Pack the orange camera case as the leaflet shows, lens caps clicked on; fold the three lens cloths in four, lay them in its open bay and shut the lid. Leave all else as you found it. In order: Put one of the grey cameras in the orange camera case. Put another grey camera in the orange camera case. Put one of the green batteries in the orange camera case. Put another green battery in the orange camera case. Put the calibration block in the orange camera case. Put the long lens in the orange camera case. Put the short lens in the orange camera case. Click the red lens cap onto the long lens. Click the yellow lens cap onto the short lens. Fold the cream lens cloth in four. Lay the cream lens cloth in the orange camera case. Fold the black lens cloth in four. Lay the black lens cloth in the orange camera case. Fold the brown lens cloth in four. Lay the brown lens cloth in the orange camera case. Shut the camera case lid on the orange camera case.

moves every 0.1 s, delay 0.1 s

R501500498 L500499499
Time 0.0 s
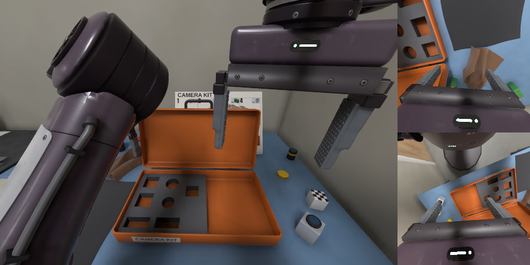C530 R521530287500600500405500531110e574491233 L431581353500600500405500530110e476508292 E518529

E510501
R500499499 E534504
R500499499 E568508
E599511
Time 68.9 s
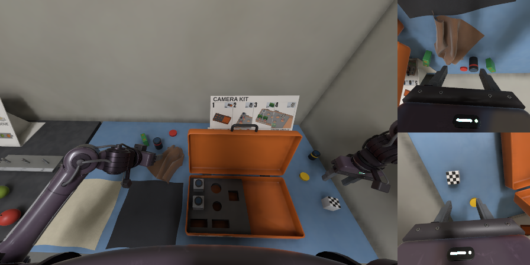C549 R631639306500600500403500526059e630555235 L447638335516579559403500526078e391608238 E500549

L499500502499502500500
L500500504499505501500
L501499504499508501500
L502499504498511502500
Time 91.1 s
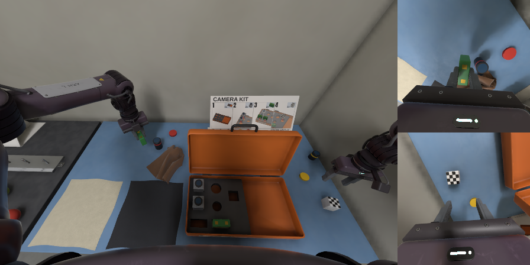C549 R631639306500600500403500526059e630555234 L430639355500600500580500560024e398544292 E500549

L519499456500488500500
L519500456499487500500e486500488
L519500455499487499500e488501489
L518499456500488499500e490501490
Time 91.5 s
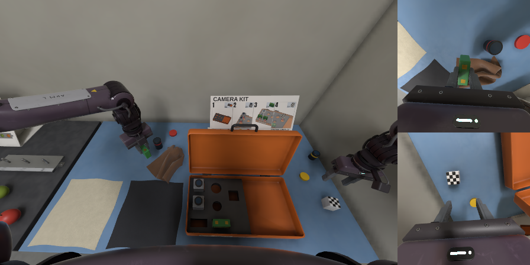C549 R631639306500600500403500526059e630555234 L439638336500600500567500574024e390544286 E500549

L518499456500488500500e494494493
L519500456499487500500e498494497
L520500457499487500500e499498499
L521499459500487499500
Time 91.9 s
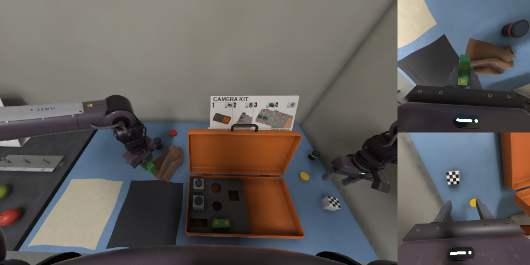C549 R631639306500600500403500526059e630555235 L447639319500600500553500585024e388543284 E500549

L522499460500487499500
L524500462499488500500
L527500464499489500500
L531500466500490500500e526494522
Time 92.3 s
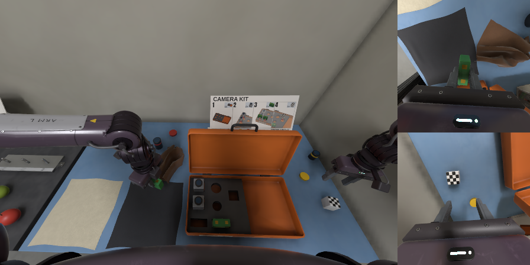C549 R631639306500600500403500526059e630555235 L458638303500600500536500593024e390544285 E500549

L533499468500490500500e533488525
L534499470500491500500e538494526
L535500471500491499500e540501524
L537500473499491499500e546502522
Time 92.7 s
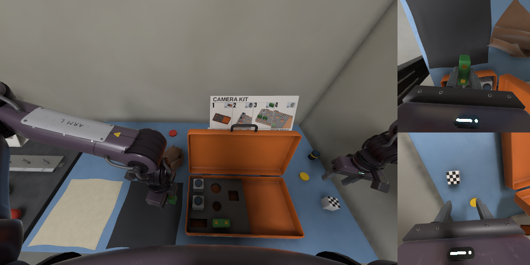C549 R631640306500600500403500526059e630555235 L475639287500600501521500598024e408542299 E500549

L539500474499491499500e553494520
L539500475500491500500e555494517
L537500477500491500500e553501511
L530503481500493499500
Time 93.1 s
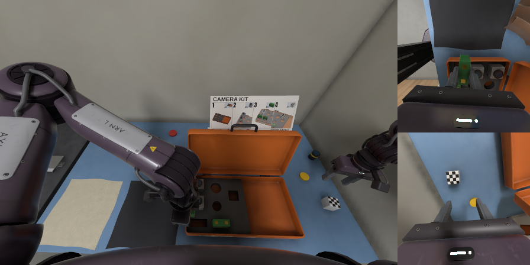C549 R631639306500600500403500526059e630555235 L490639278500600500509500600024e426540305 E500549

L521508486500495499500
L510515491
L503519496
L500517499
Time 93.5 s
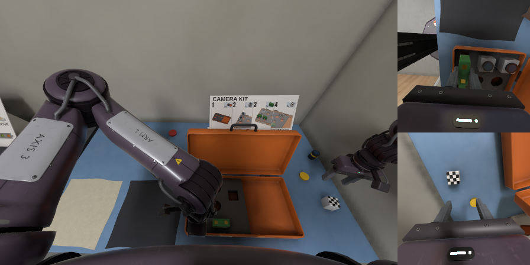C549 R631639306500600500403500526059e630555235 L498644273500600500503500600024e440545308 E500549

L499512499
L499506499
hold
hold
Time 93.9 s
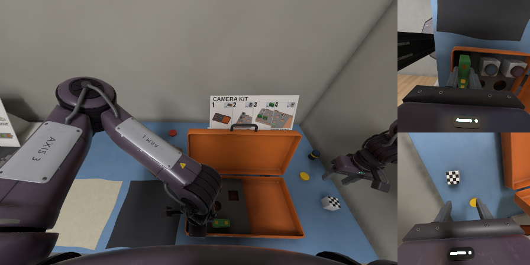C549 R631639306500600500403500526059e630555235 L499649273500600500503500600024e442549308 E500549

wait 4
L500499500
hold
L499499499
hold
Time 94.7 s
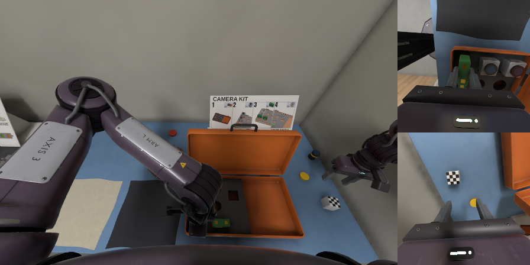C549 R631639306500600500403500526059e630555235 L499649273500600500503500600024e442549308 E500549

L499500499
L499504500
L500509500500499500500
L500511500
L499511499
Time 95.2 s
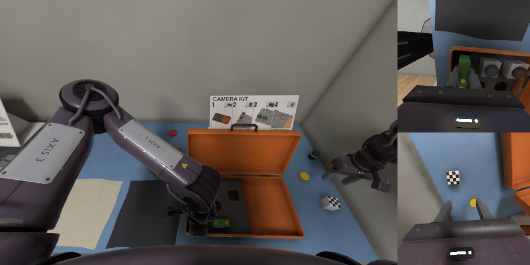C549 R631639306500600500403500526059e630555235 L499652274500600500502500600024e442550308 E500549

L499510499
L499510499
L499509499
L499508499
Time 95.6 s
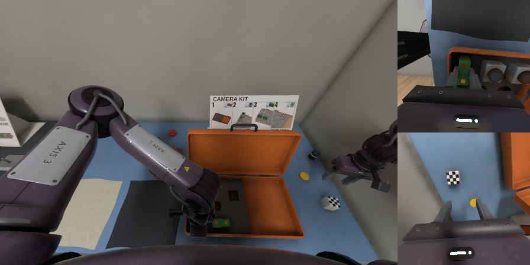C549 R631639306500600500403500526059e630555235 L499657274500600500502500600024e443554308 E500549

hold
L499503499
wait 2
L499502499500500500510
L499501499500500500508
hold
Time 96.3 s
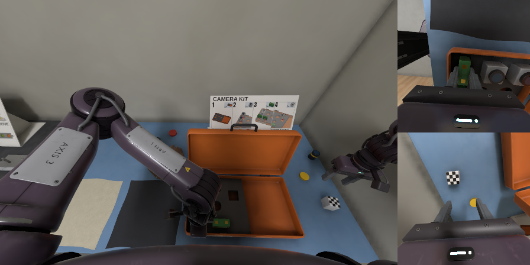C549 R631639306500600500403500526059e630555235 L499658274500600500502500600024e443555308 E500549

hold
hold
L499499499
hold
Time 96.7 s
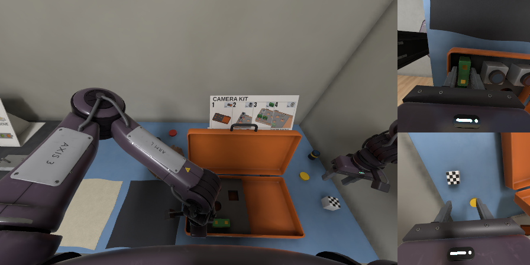C549 R631639306500600500403500526059e630555235 L499658274500600499502501600032e443555308 E500549

hold
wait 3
R499500497 L499493499e501493500
R500500495 L499484499e501487500
R500500494 L499476499
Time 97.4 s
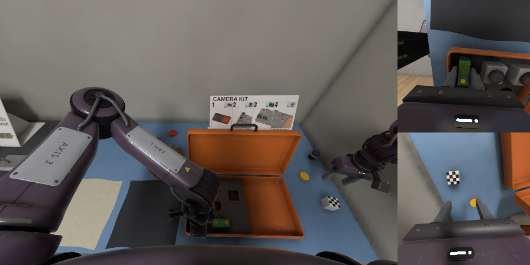C549 R631640306500600500403500526059e630555234 L499656274500600500502500600032e443552308 E500549

R500500494 L498471499
R500500495 L495471501
R500500495 L491474505
R500500495 L481480511
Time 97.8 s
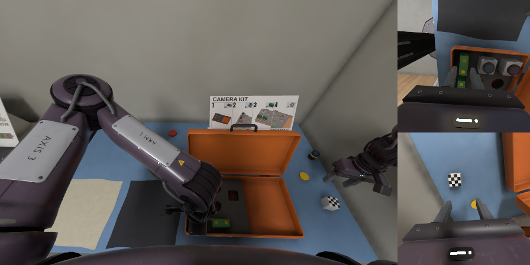C549 R631640304500600500403500526059e630556233 L498645274500600500502500600032e440546308 E500549

R500500494 L473487516
R499500493 L466493521
R500501492 L462496524e453491486
R501501491 L461498525e454490482
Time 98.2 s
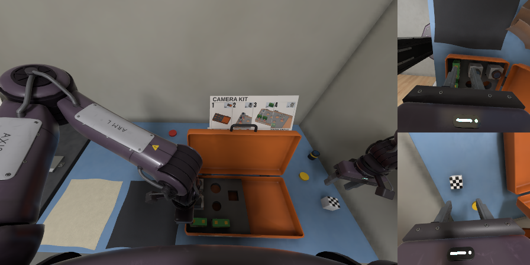C549 R632641302500600500403500526059e630556231 L487639281500600500502500600032e424541305 E500549

R502501490 L463498526e457494480
R502501490 L465498528
R501502491 L467498529
R501502492 L469498531
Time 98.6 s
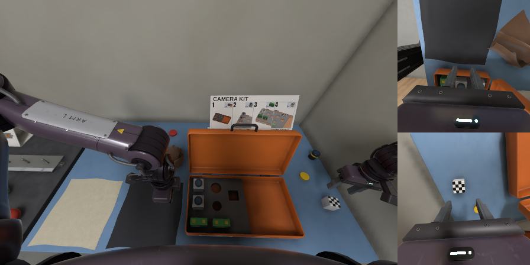C549 R633641298500600500403500526059e630557227 L471637294501600499502501600032e404538296 E500549

R501501491500500500497 L472498533501501500507
R501502493 L475499535501502500500
R500503495e500496499 L478499537500503500513e495497495
R500504495 L481499540500503501500e502496501
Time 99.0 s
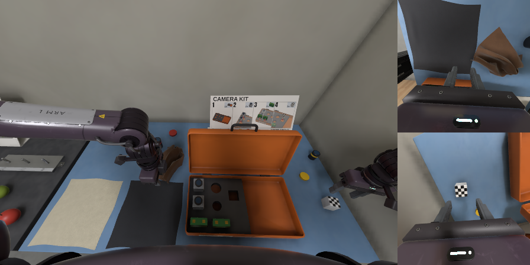C549 R634642295500600500403500526059e630557224 L459637309501600500503500600032e394538288 E500549

R500504495 L484499542501503501508e506498505
R500503495 L486500542501504500500e509499507
R500503495 L487500543500504500505
R500504495 L488499543500503500500
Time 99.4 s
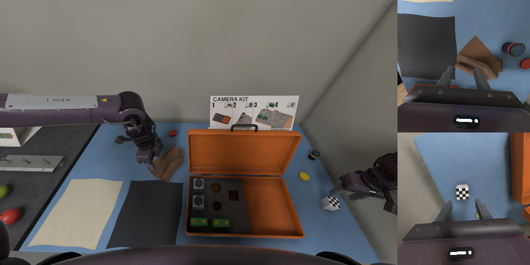C549 R634645293500600500403500526056e629556223 L452637327500600500509500600051e396537289 E500549

R500504495 L488499543501503500506
R499503496 L487499544501503500500
R499502497 L488499543501503500504e522501514
R499502498 L490501537501503500500e524501514
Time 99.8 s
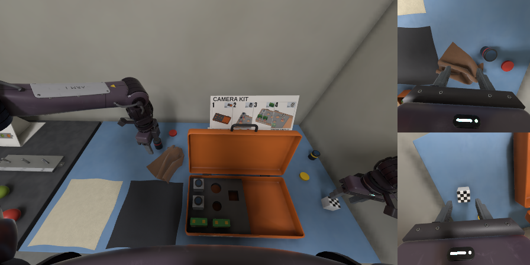C549 R635647291500600500403500526056e629556221 L446637350500600499514501599066e405538296 E500549

R499502498 L492504531501502500500
R499502498 L494509523
R499502498 L497513517
R499502498 L498513511
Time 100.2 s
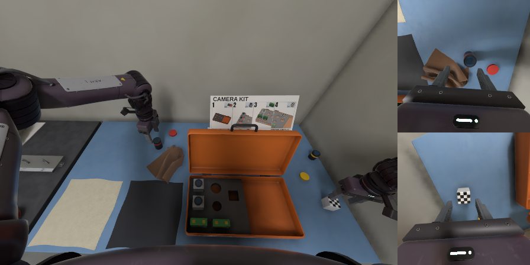C549 R634648291500600500403500526056e629556221 L443640363500600500517500599066e413541301 E500549

R499502499 L499510506
L499505502
hold
L499499499
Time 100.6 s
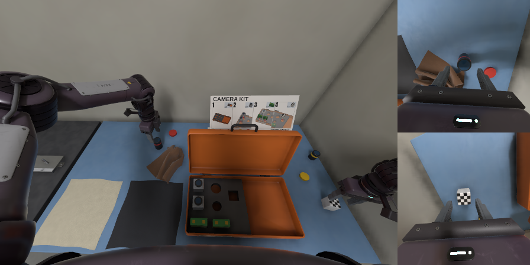C549 R635649291500600500403500526056e629556221 L443644366500600500517500599066e415543302 E500549

hold
R499500499 L500500499500500500497
R499504499 L500505499
R499509499 L500511499
R499511499 L500515499
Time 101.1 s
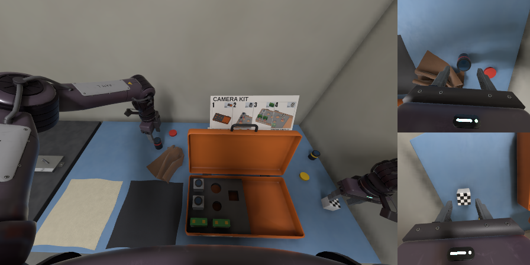C549 R635650291500600500403500526056e629556222 L443645366500600500517500599066e416544302 E500549

R499512500 L500518499500500500497
R499512499 L499518499
R499512499 L499517499
R499510499 L499513499
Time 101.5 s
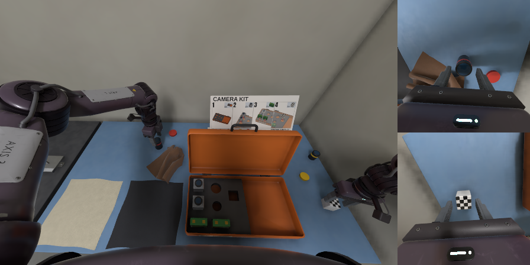C549 R635656291500600500403500526056e629556224 L443653366500600499517501599060e418549303 E500549

R499507499 L499509498
R499503499 L499504499
hold
hold
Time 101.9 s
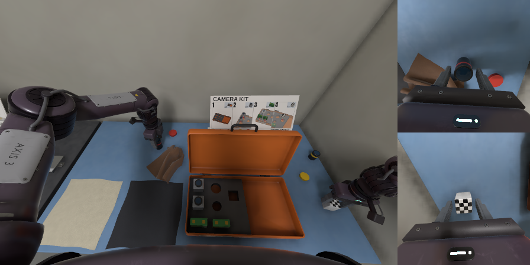C549 R634660291500600500403500526056e630556225 L443657366500600500517500599060e419552304 E500549

hold
R499499499500500499460 L499499498500500500460
R499499499500500499460 L499499498500500500460
R499499499500500500460 L499500499500500500460
